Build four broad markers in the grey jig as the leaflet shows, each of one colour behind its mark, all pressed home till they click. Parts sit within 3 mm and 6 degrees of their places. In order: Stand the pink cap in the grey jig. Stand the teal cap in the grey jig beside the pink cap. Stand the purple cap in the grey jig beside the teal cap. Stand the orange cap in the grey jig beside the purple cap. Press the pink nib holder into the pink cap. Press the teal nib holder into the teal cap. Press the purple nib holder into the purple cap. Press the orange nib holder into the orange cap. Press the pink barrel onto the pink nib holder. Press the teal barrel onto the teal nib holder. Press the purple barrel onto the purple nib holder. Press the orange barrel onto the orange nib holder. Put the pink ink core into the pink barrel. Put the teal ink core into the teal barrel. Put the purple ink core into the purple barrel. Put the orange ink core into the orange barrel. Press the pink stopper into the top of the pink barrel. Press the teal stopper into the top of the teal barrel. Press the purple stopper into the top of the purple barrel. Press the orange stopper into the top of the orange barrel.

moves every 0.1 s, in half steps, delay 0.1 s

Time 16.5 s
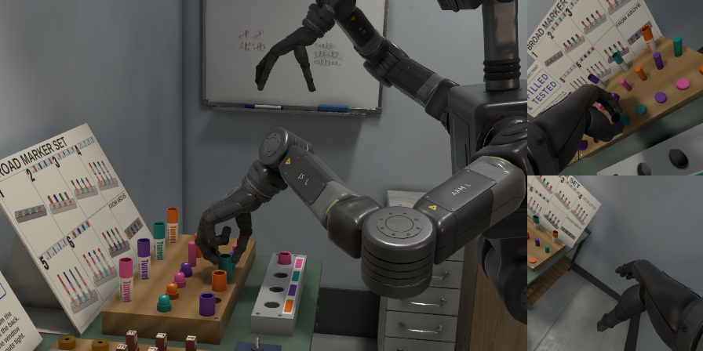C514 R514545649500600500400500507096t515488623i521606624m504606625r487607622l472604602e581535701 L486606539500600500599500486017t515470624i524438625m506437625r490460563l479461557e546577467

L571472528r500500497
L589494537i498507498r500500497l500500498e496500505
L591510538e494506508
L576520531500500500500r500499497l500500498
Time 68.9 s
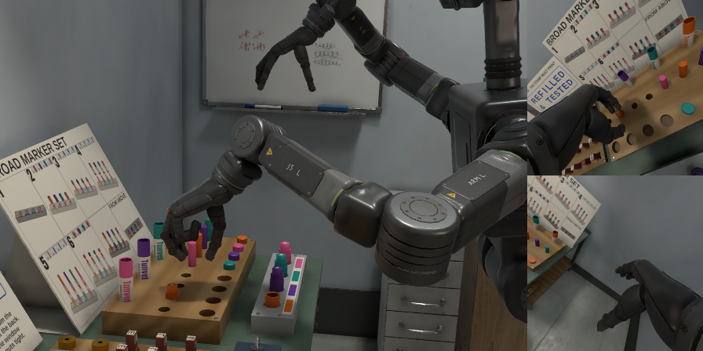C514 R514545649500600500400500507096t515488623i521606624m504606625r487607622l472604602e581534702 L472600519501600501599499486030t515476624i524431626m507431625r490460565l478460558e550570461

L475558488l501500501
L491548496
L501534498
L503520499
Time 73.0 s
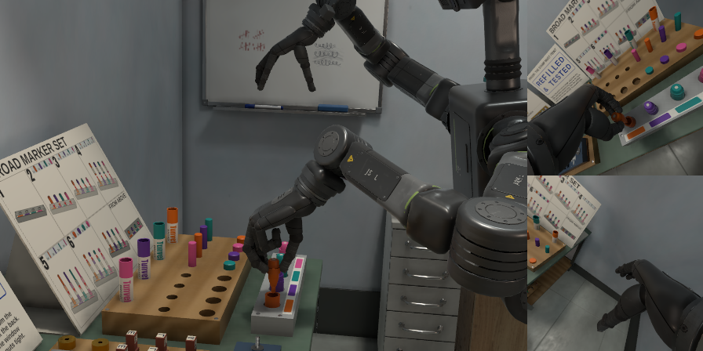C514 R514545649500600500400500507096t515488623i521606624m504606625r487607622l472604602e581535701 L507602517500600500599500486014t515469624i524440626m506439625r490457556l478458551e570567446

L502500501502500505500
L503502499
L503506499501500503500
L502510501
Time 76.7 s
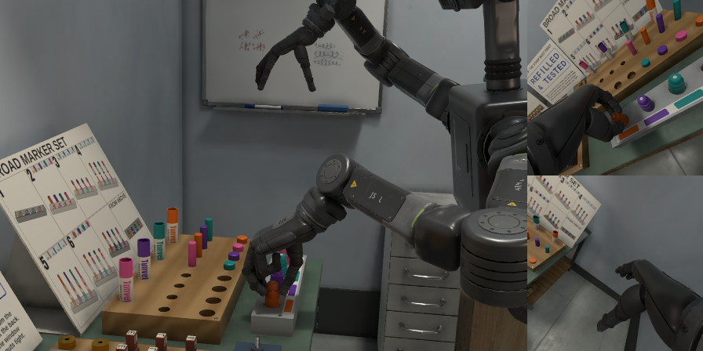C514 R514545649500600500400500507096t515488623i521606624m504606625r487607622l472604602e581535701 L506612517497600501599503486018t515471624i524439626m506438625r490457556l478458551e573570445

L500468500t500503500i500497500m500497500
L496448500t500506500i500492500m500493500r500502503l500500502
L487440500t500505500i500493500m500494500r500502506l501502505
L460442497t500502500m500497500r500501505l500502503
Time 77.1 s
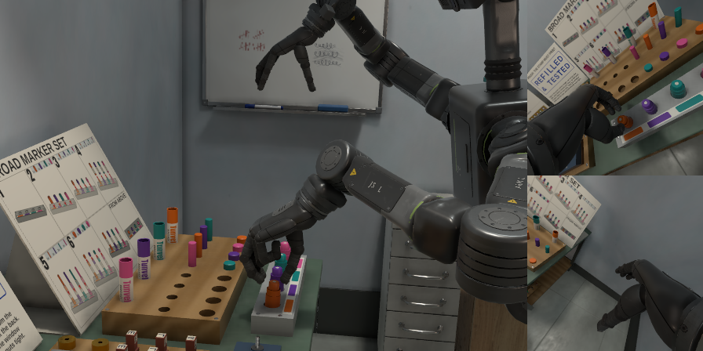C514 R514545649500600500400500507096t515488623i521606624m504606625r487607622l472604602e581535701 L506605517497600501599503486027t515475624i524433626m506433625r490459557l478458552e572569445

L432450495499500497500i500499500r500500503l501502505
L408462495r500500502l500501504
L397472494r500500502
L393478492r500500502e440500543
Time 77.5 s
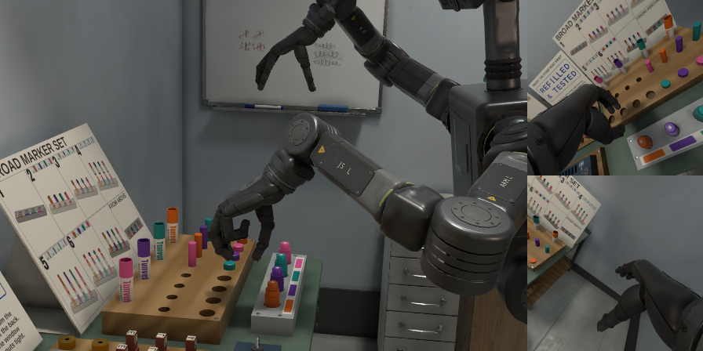C514 R514545649500600500400500507096t515488623i521606624m504606625r487607622l472604602e581535701 L491597516499600500599501486030t515476624i524430626m506431625r490459562l478461558e563568450

L393482492500498500500r500500502l501500501e441496545
L391488491r500500502e442496548
L393494492500500500500r500500502
L396496491
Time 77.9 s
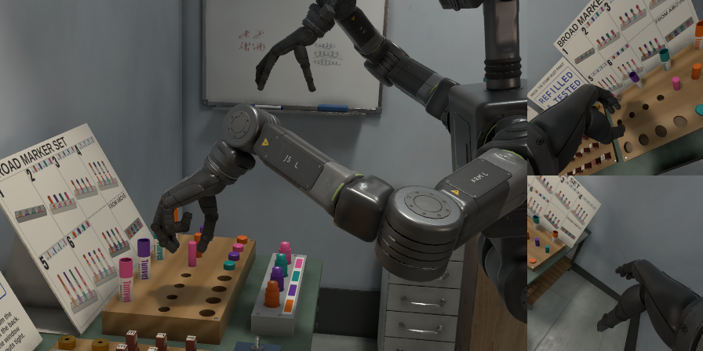C514 R514545649500600500400500507096t515488623i521606624m504606625r487607622l472604602e581534702 L468594515500600501599500487030t515476624i524430626m506431625r490459565l479461559e551568459

L404500493
L417504492
L437512493497500501500
L465530495
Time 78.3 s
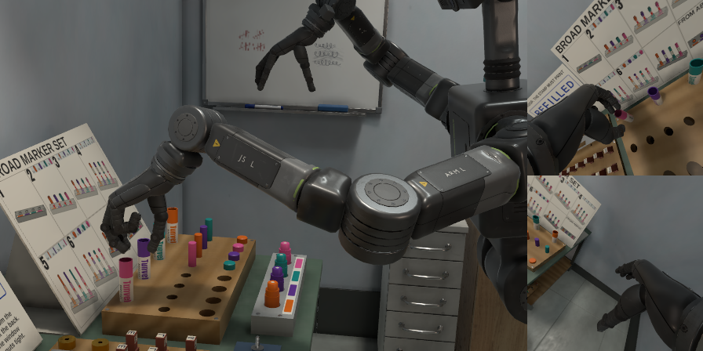C514 R513545649500600500400500507096t515488623i521606624m504606625r487607622l472604602e581535702 L450594514501600501599499486030t515476624i524430626m506431625r490459565l479461559e541567471

L486550498
L499556497
L501546498
L503532499
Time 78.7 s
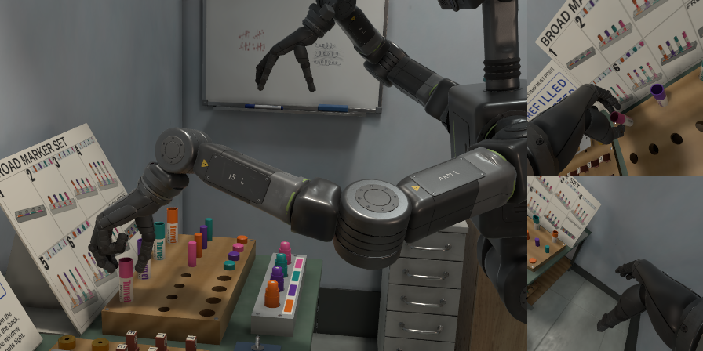C514 R514545649500600500400500507096t515488623i521606624m504606625r487607622l472604602e581535702 L447604513501600500599499486030t515476624i524430626m506431625r490459565l479461559e539570475

L502522501
hold
L503502499
hold
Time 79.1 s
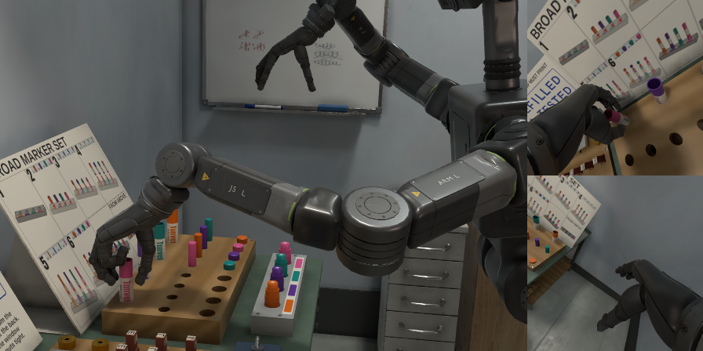C514 R514545649500600500400500507096t515488623i521606624m504606625r487607622l472604602e581535702 L446608513501600500599499486030t515476624i524430626m506431625r490459565l479461559e540573474

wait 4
Lt500496501i500506500m500504501
L502496501
Li500506499m500504500
Lt500495500i500506500m500506500
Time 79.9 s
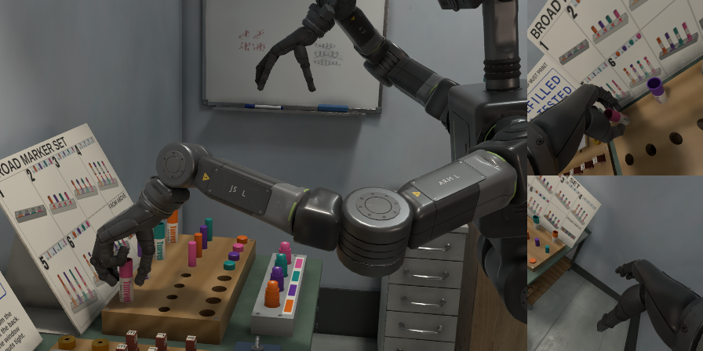C514 R514545649500600500400500507096t515488623i521606624m504606625r487607622l472604602e581535702 L447608513500600500599499486024t515473625i524435626m506434626r490459565l479461559e540573474

Lt500494500i500505500m500506500
Lt500494500i500504500
Lt500497499i500501499m500501499
Lt501487496i499506498m500505497r500500499l500500499
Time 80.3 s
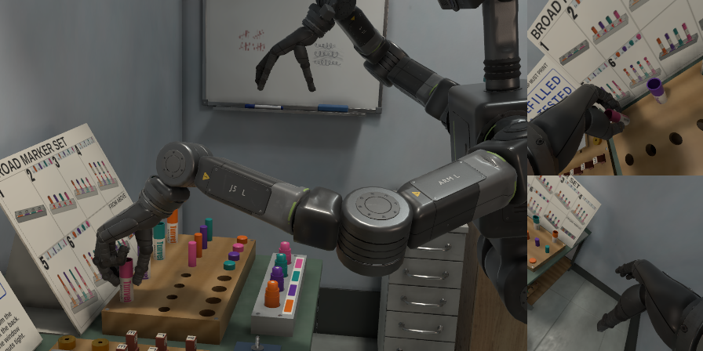C514 R514545649500600500400500507096t515488623i521606624m504606625r487607622l472604602e581535702 L447608513500600500599500486016t515470625i524439626m506439626r490459565l479461559e540573474

Lt502477491i498511496m500510494r500500497l500500497
L501488498t503471488i497514495m499514493
L501472498t503473489i497514495r500500497e496482498
L504446502i497515495m499514494r500500497l501499498
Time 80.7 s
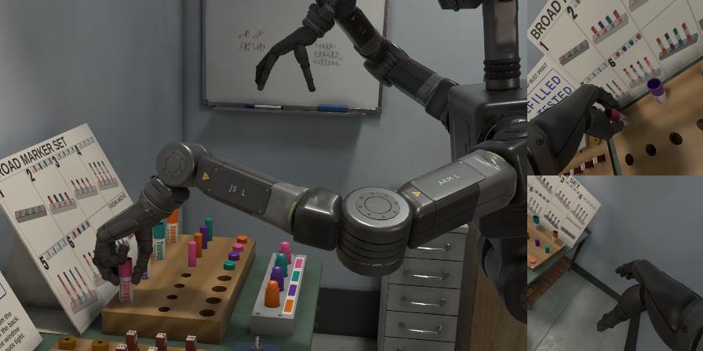C514 R514545649500600500400500507096t515488623i521606624m504606625r487607622l472604602e581535702 L447607513501600500599499486013t515467624i524440625m506439625r490459563l479461557e540573474

L507424503l501499498
L520410514i498516494r500500497l501499498
L539410529l500500498
L562424547r500499497l500500498
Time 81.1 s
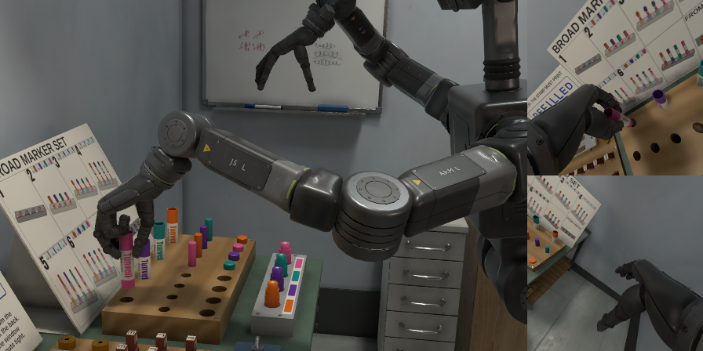C514 R514545649500600500400500507096t515488623i521606624m504606625r487607622l472604602e581535702 L448594514500600500599500486012t515467624i524440626m505440625r490459560l479460555e538566474

L578442560
L589462570t503473489i497514494l500499498
L593480574r499499498e506494492
L596494573
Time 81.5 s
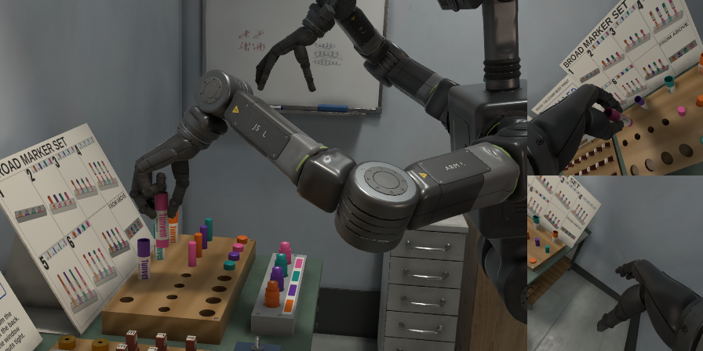C514 R514545649500600500400500507096t515488623i521606624m504606625r487607622l472604602e581535702 L462582526500600500599500486012t515467624i525440625m505440625r490459557l479460552e540563472

L596502573
L595510575
L595514575
L595518575
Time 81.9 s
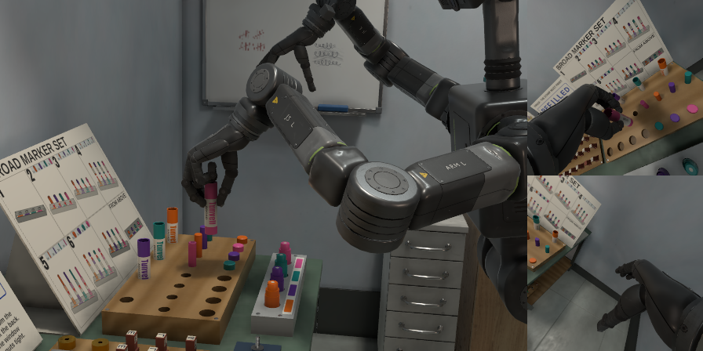C514 R514545649500600500400500507096t515488623i521606624m504606625r487607622l472604602e581535702 L482582541499600500599500487012t515467624i525440625m505440625r490458556l478459551e539564472

L595522575
L591526571e477510540
L582528565e477506540
L570526554e479492535
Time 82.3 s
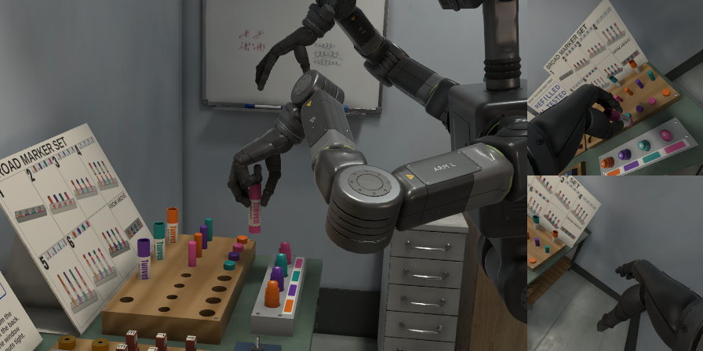C514 R514545649500600500400500507096t515488623i521606624m504606625r487607622l472604602e581535702 L500586556500600500599500487012t515467624i525440625m505440625r490458556l478459551e536566479

L556522541e484482526
L538518527e489478515
L520518514e495484506
L509514504e498492499
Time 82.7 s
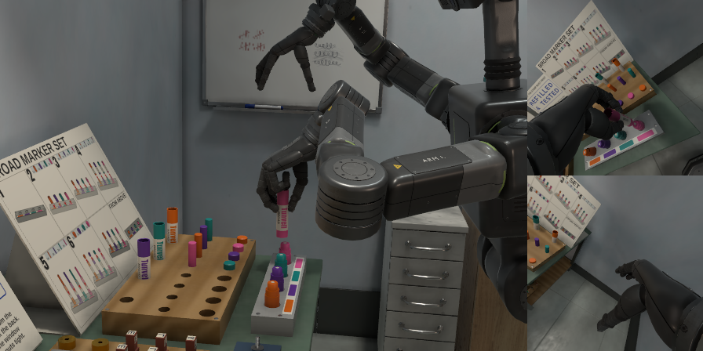C514 R514545649500600500400500507096t515488623i521606624m504606625r487607622l472604602e581535702 L512591565500600500599500487012t515467624i525440625m505440625r490458556l478459551e532563485

hold
hold
hold
hold
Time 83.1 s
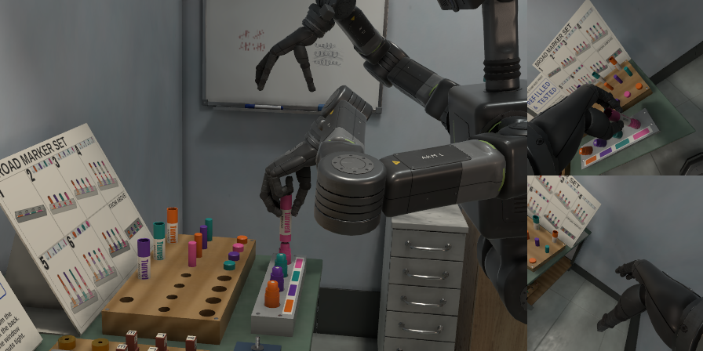C514 R514545649500600500400500507096t515488623i521606624m504606625r487607622l472604602e581535701 L513593565500600500599500486012t515467624i525440625m505440625r490458556l478459551e532562485

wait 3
L503500499501500503500
L504502500503500504500t502473489i496515494r500499499l500499499
L504506500503500504500
L503508499
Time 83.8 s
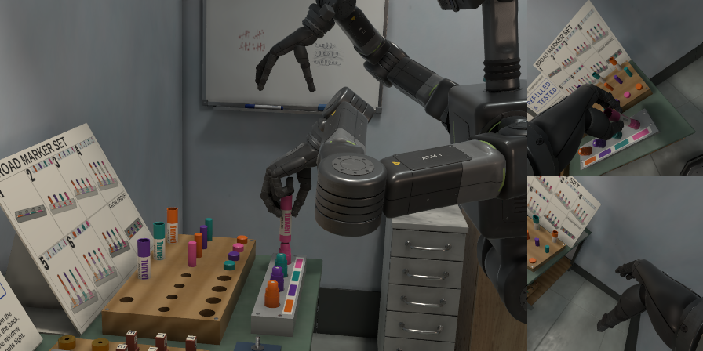C514 R514545649500600500400500507096t515488623i521606624m504606625r487607622l472604602e581535702 L513594566499600501599501486012t515467624i524440625m505440625r490458556l478458551e532563484

L503510499
L501510498
L501508498
L504510497
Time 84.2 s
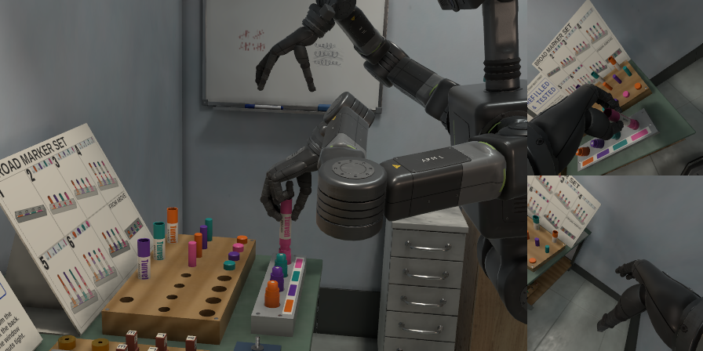C514 R514545649500600500400500507096t515488623i521606624m504606625r487607622l472604602e581535702 L513596566498600501599502486012t514467624i523440625m505439625r490457555l478458550e532564484

L504512497
L503514499
L501514498500500500500
L504518497
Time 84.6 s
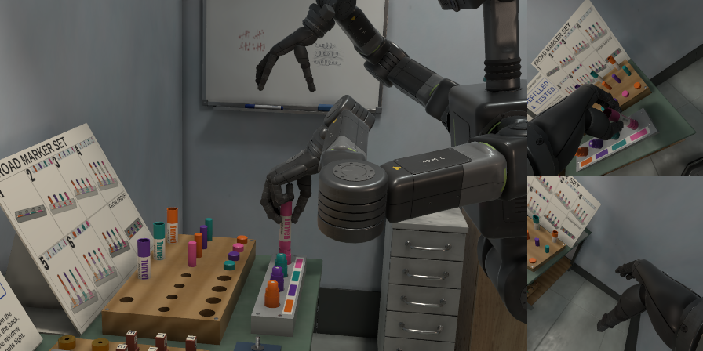C514 R514545649500600500400500507096t515488623i521606624m504606625r487607622l472604602e581535701 L513597566498600501599502486012t514467624i523440625m505439625r490457555l478458550e533565484

L504520497
L504522497
L502522496
L502524496
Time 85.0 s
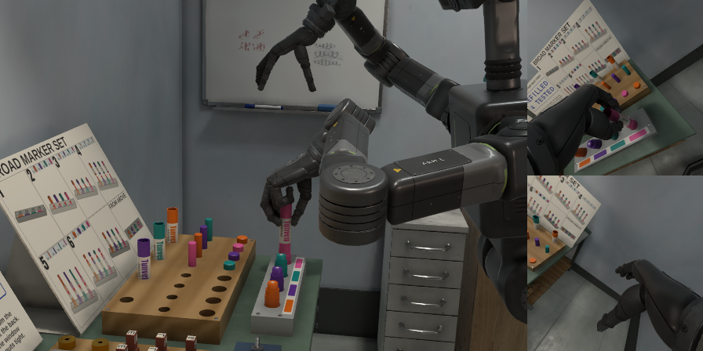C514 R514545649500600500400500507096t515488623i521606624m504606625r487607622l472604602e581535701 L513598566497600502599503486012t514467624i523440625m505440625r490457555l478458550e533566484

L501498498500500500500t504472488i498514495
hold
L501500498
hold
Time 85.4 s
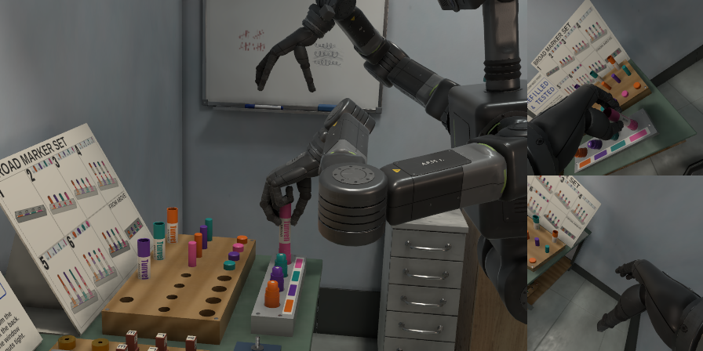C514 R513545649500600500400500507096t515488623i521606624m504606625r487607622l472604602e581535701 L513598566497600502599503486012t514467624i523440625m505440625r490457555l478458550e533566484

hold
hold
L504500497499500497500t503477491i498513495m500512495
Lt501490497i499505498m500505498
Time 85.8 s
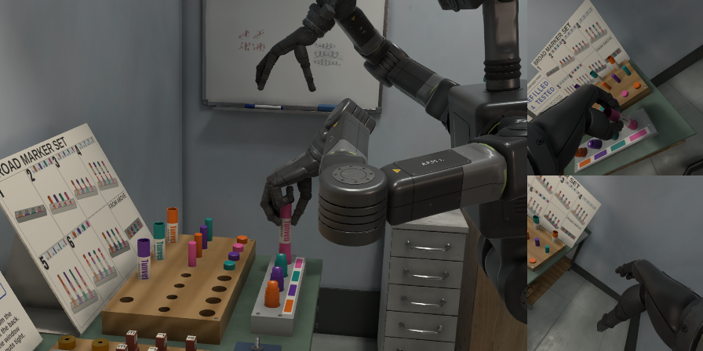C514 R514545649500600500400500507096t515488623i521606624m504606625r487607622l472604602e581535701 L513598566497600502599503486012t514467624i523440625m505440625r490457555l478458550e533566484

Lt500501500i500499500m500499500
L501496498
L501484498t500501500i500498500m500498500
L501466498t500501500i500498500m500498500
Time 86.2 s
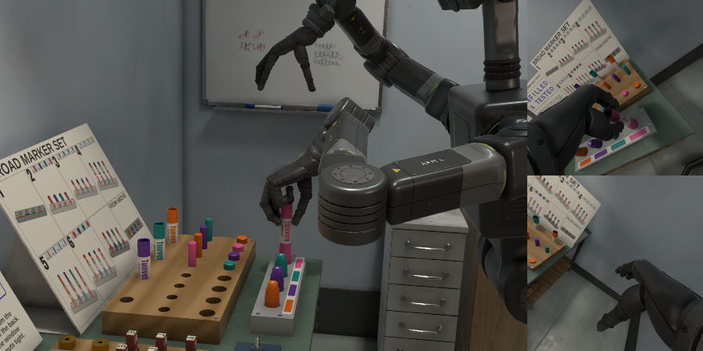C514 R514545649500600500400500507096t515488623i521606624m504606625r487607622l472604602e581535701 L513598566498600501599502486016t514470624i523439625m505438625r490457555l478458550e533566484

L503442499t500504500i500495500m500495500r500500501
L501430498t501506500i500493500m501493500r500501502l500501501e494444504
L482436496m501495500r500502506l501502505e499436497
L457452493r500501504l501503505e503454495
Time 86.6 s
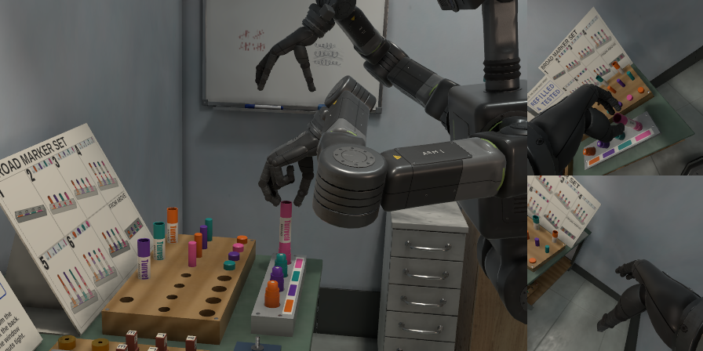C514 R514545649500600500400500507096t515488623i521606624m504606625r487607622l472604602e581535701 L513587566498600501599502486027t515474624i523433625m505432625r490458557l478459551e532560485

L425468491r500501507l501502506e503482495
L403478490e499494502
L389488488500500500500r500501505l500500503e497498507
L387494487r500500502e493504515
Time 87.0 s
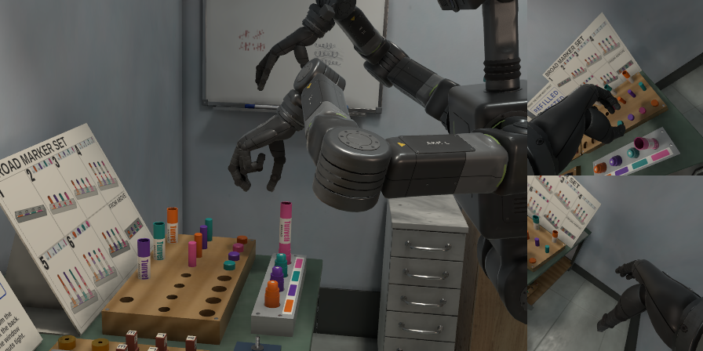C514 R514545649500600500400500507096t515488623i521606624m504606625r487607622l472604602e581535701 L496581564499600501599501486030t515476624i523431625m506431625r490459564l479461558e532553484

L387502487l500500502e489514524
L387510487500498500500r500500501
L386522489t500499500
L389530488
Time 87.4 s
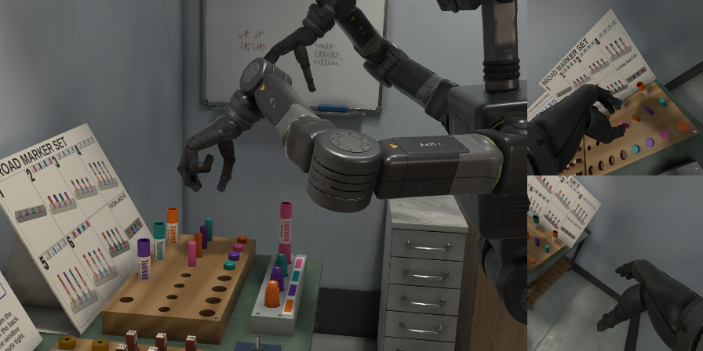C514 R514545649500600500400500507096t515488623i521606624m504606625r487607622l472604602e581535701 L473582562500600501599500487030t515476624i523431625m506431625r490460566l478461560e530555488

L405546491499500502500
L423558491
L452574493
L478578496e502534505
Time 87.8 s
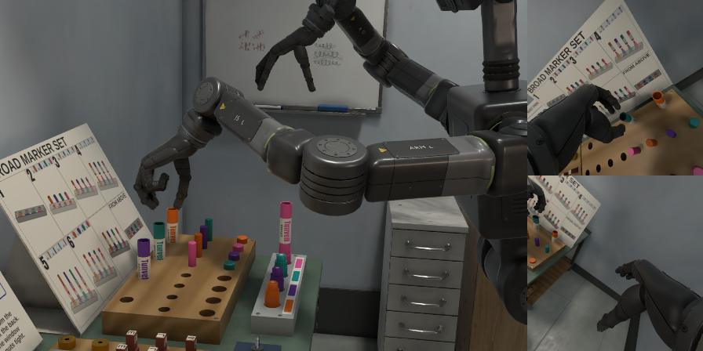C514 R514545649500600500400500507096t515488623i521606624m504606625r487607622l472604602e581535701 L454592561501600500599499487029t515475624i523431625m506431625r490460566l478461560e527559496

L498572499
L501556498
L503538499
L503524499
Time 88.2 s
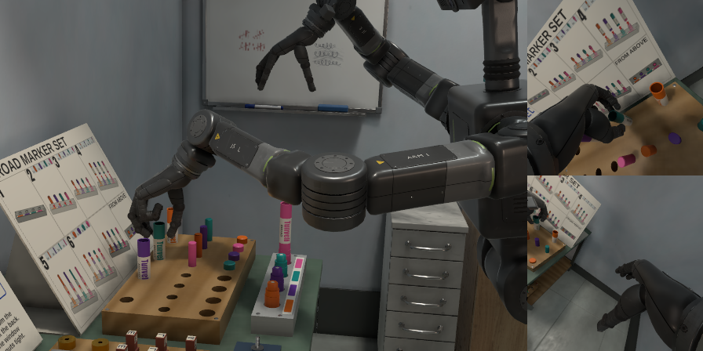C514 R514545649500600500400500507096t515488623i521606624m504606625r487607622l472604602e581535702 L453605561500600500599500487029t515475624i523431625m506431625r490460566l478461560e528565496

L503512499
hold
hold
hold
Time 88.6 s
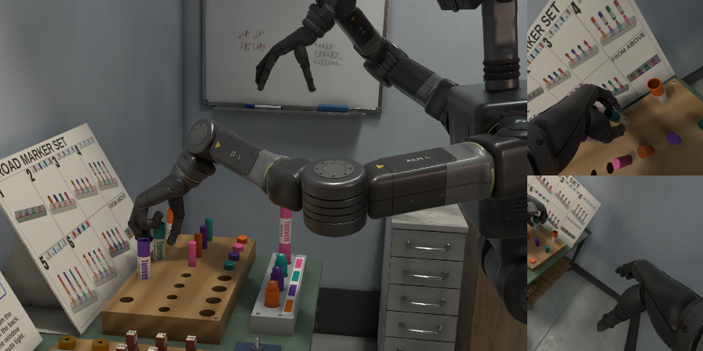C514 R514545649500600500400500507096t515488623i521606624m504606625r487607622l472604602e581535702 L453608561500600500599500487029t515475624i523431625m506431625r490460566l478461560e528567496

Lt500495500i500504500m500505500
L501496498500502500500
Lt500495500i500505500
Lt500496500i500505500m500505500
L503498499t500496500i500505500
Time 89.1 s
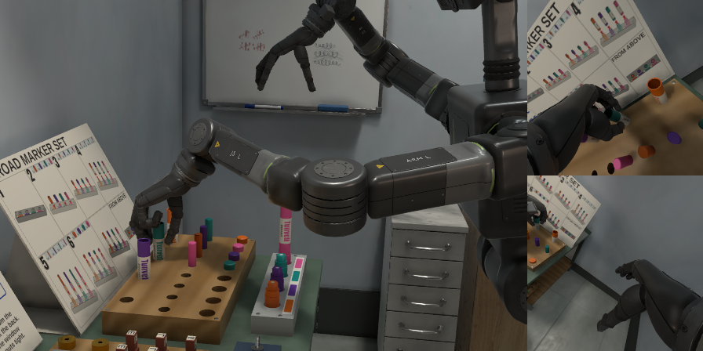C514 R514545649500600500400500507096t515488623i521606624m504606625r487607622l472604602e581535702 L453608561500600500599500486020t515470624i523435625m506436625r490460566l478461560e528567496

Lt500496500i500505500m500505500
Lt500501500i500503500m500499500
Lt501489497i499504499m500504498r500500499l501500499
Lt502478492i499508497m500509496r500500497l501500497
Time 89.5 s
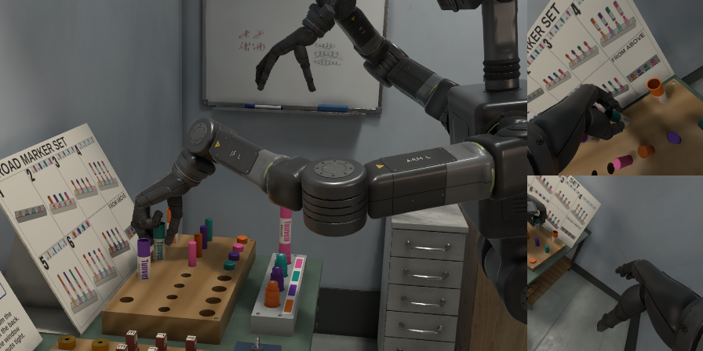C514 R514545649500600500400500507096t515488623i521606624m504606625r487607622l472604602e581535702 L453608561500600500599500486017t515470625i524439626m506438626r490460566l478461560e528567496

L501490498t503470488i498512495m500513494
L501474498t503473489i498513495r500500497
L504450497i498515494m499514493r500500497l501500497
L508428497m499514494
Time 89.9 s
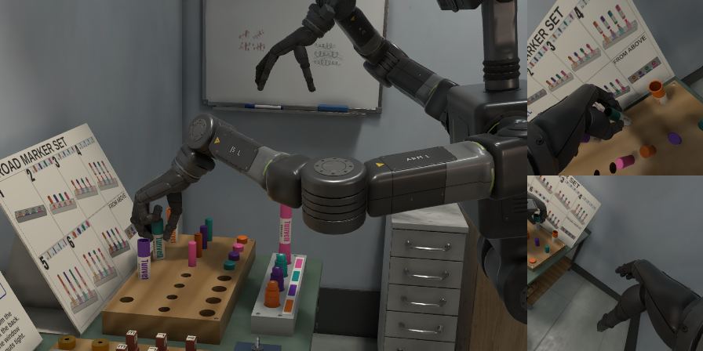C514 R513545649500600500400500507096t515488623i521606624m504606625r487607622l472604602e581535702 L453605561500600500599500486013t516466624i524439625m507439625r490460563l479461557e528566496

L525416494i497514495r500500497
L549418490t502473489r500500497l500500498e507460470
L576434483
L599454478r500499497l500499498
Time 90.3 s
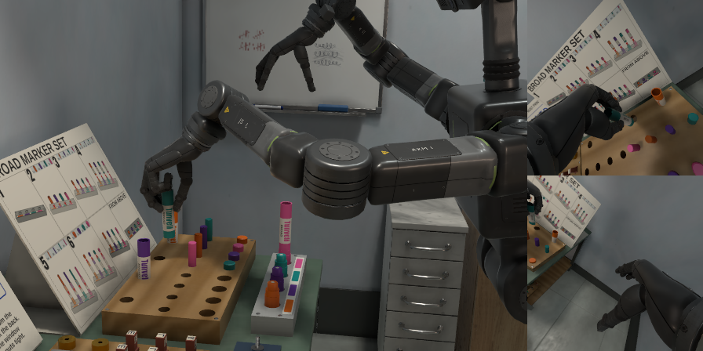C514 R514545649500600500400500507096t515488623i521606624m504606625r487607622l472604602e581535702 L459589560499600500599501486013t516467624i523439625m506439625r490460560l479461554e528559494

L613474475
L617490475
L617502475r500499499l500499499e531502444
L617512477e531502448
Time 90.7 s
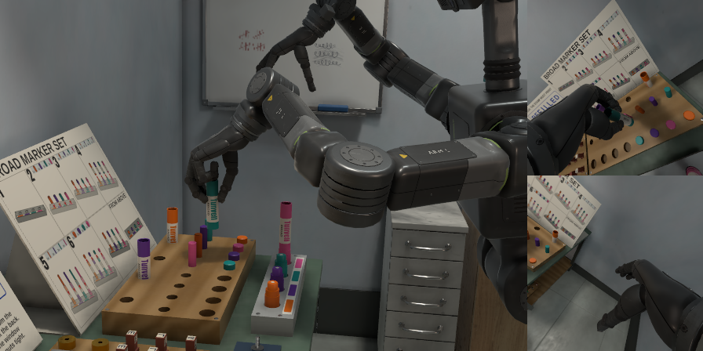C514 R514545649500600500400500507096t515488623i521606624m504606625r487607622l472604602e581535702 L482585555499600500599501486013t516467624i523439625m506439625r490459557l479460552e533558481

L612518477
L602524479r499499499l500499499
L585522482
L566522487
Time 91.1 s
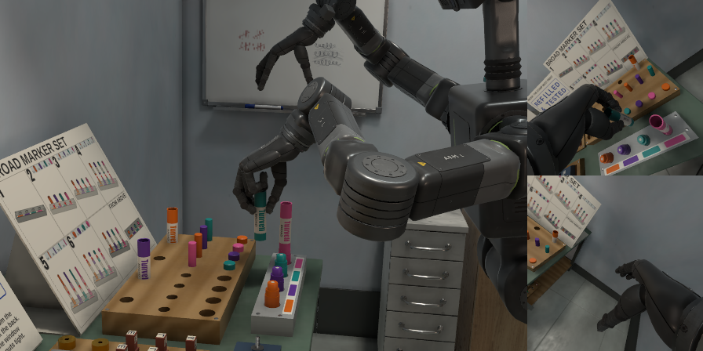C514 R514545649500600500400500507096t515488623i521606624m504606625r487607622l472604602e581535702 L503588551499600500599501486013t516467624i523439625m506439625r490458557l478459551e539559471

L546520491
L525518494
L512514499
hold
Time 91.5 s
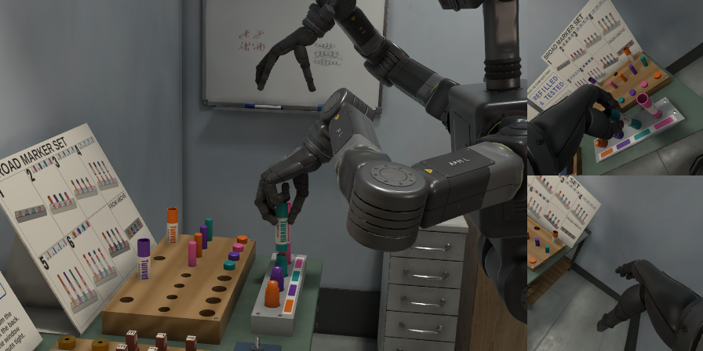C514 R514545649500600500400500507096t515488623i521606624m504606625r487607622l472604602e581535702 L511593549500600500599500486013t516467624i523439625m506439625r490458556l478458551e542562468

hold
hold
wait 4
L503500499499500502500
L503502499499500506500
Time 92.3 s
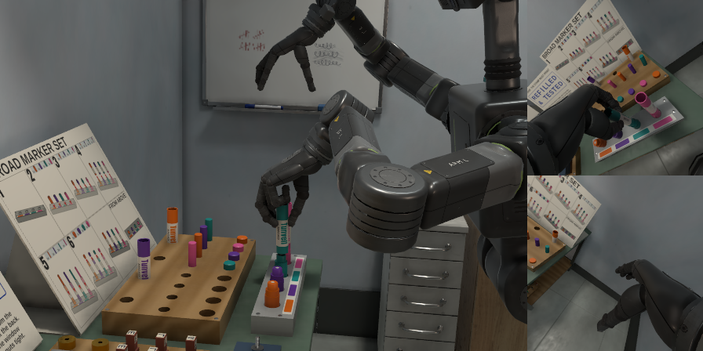C514 R514545649500600500400500507096t515488623i521606624m504606625r487607622l472604602e581535702 L511593549500600500599500486013t516467624i523439625m506439625r490458556l478458551e542562468

L504504500498500508500
L504508497
L503510499
L501510498
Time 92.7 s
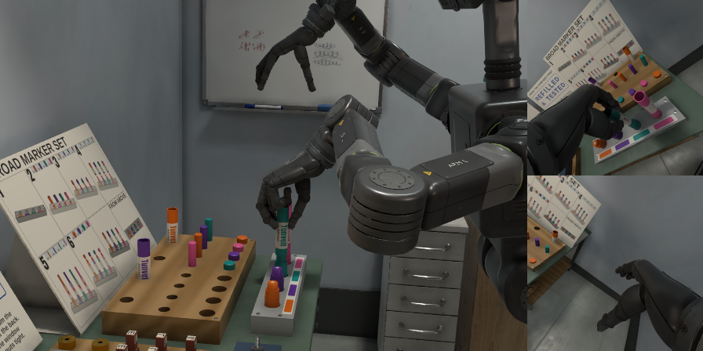C514 R514545649500600500400500507096t515488623i521606624m504606625r487607622l472604602e581535702 L511595549496600499599504486013t516467624i523439625m506439625r490458556l478458551e542563468

L503508499
L501510498
L503512499
L501514498
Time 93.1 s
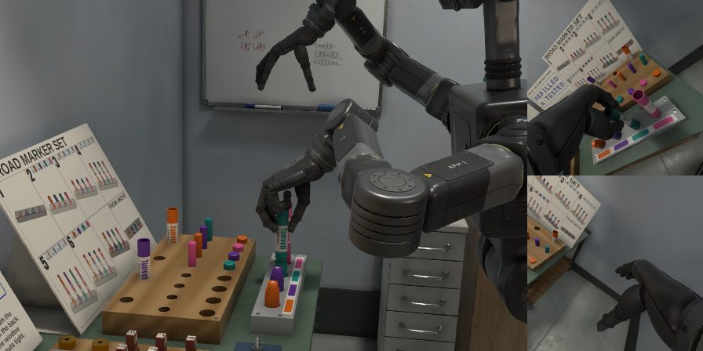C514 R514545649500600500400500507096t515488623i521606624m504606625r487607622l472604602e581535702 L511596549496600499599504486013t515467624i523439625m506439625r490458556l478458551e542564468

L503514499
L504518497
L504520497
L502524496e503504499
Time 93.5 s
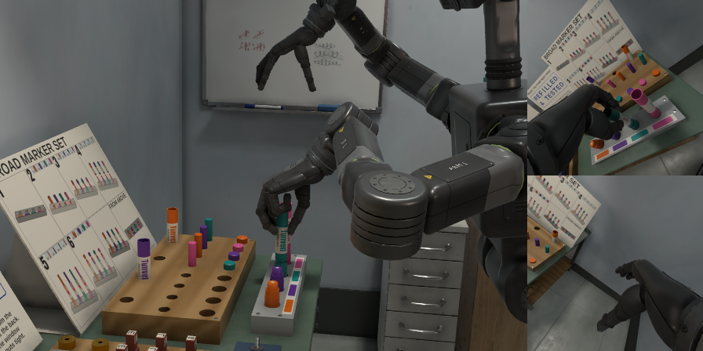C514 R514545649500600500400500507096t515488623i521606624m504606625r487607622l472604602e581535702 L511597549495600500599505486013t515467624i523439625m506439625r490458556l478458551e543565468

L502522496
L504524497
L501498498
L501498498499500497500
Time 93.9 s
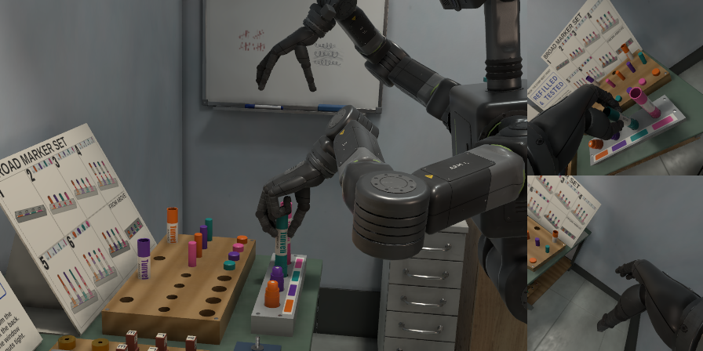C514 R514545649500600500400500507096t515488623i521606624m504606625r487607622l472604602e581535702 L511598549495600500599505486012t515467624i523439625m506439625r490458556l478458551e543565468

hold
hold
hold
R503498499
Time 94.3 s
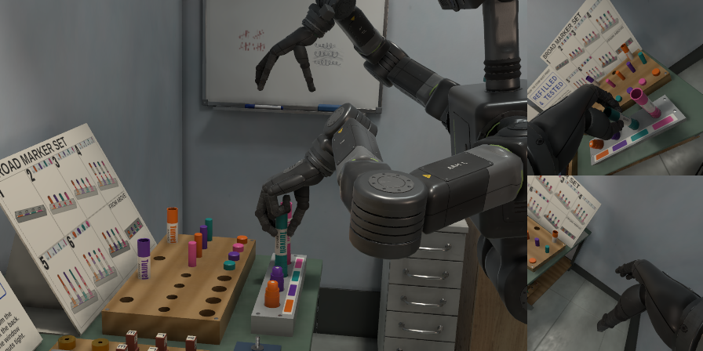C514 R514545649500600500400500507096t515488623i521606624m504606625r487607622l472604602e581535701 L511598549496600499599504486013t515467624i523439625m506439625r490458556l478458551e542564468

L504502497t502483494i499508497m500508496
L504500497t500497499i500501499m500502499
Lt500501500i500499500m500499500
Lt500501500i500498500m500498500
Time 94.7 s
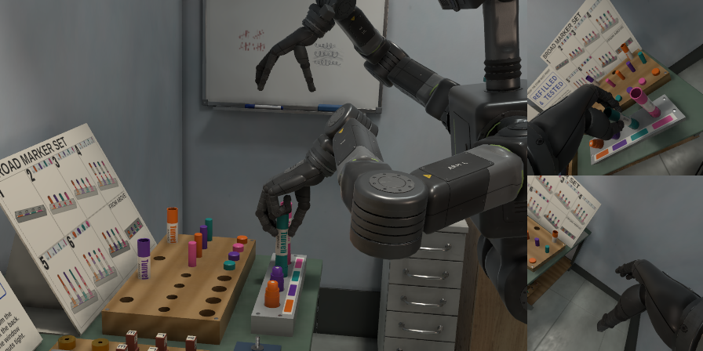C514 R514545649500600500400500507096t515488623i521606624m504606625r487607622l472604602e581535702 L511598549496600499599504486015t515468624i524438625m506439625r490458556l478458551e543564468

L501492498t500501500i500498500m500498500
L501476498t500502500i500497500m500497500
L501456498500498500500t500507500i500493500m500493500r500501502l500501502
L503438499i500495500m500494500r500501504l500501503
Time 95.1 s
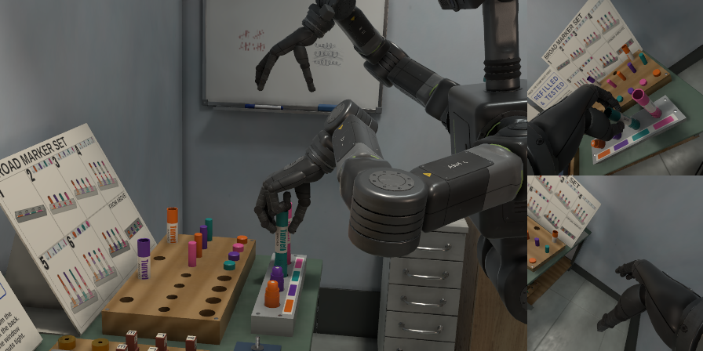C514 R513545649500600500400500507096t515488623i521606624m504606625r487607622l472604602e581535702 L511595549496600499599504486020t515470624i524435625m506436625r490458556l478458551e542564468

L495430497t500504500m500496500l501503504
L474440494r500501506l501501505
L446458488
L416474481501500498500r500500504l500500503
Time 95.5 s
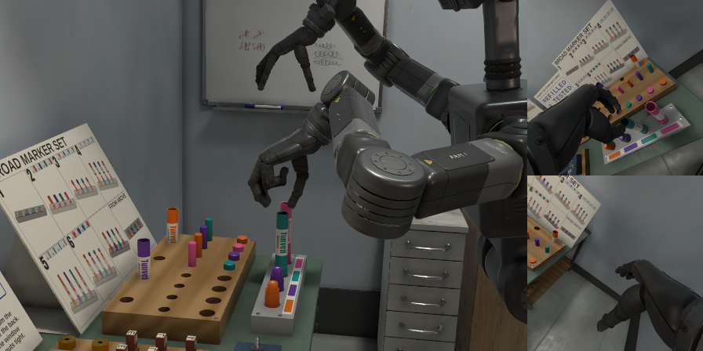C514 R514545649500600500400500507096t515488623i521606624m504606625r487607622l472604602e581535702 L507583549496600499599504487030t515475624i524431625m506430625r490460562l479461556e541558469

L396484476501500498500r500500502e498494504
L388492475501500498500r500500502l500500502e494496508
L387496474e489498515
L387506474500500500500
